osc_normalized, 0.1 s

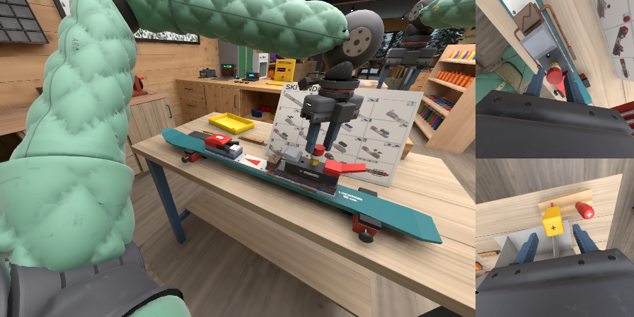R 973 -90 1115, -1 0 -100, 5 -100 0, 68. L 538 67 1029, 0 0 -100, 72 -70 0, 39. Base. Camera 138 49 1223, 70 45 -55, 54 -84 0

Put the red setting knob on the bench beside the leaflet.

[0.000, 0.000, 0.000, 0.000, 0.000, 0.000, -0.24, -0.001, 0.002, -0.003, -0.002, -0.001, -0.331, 0.30, 0.000, 0.000, 0.000]
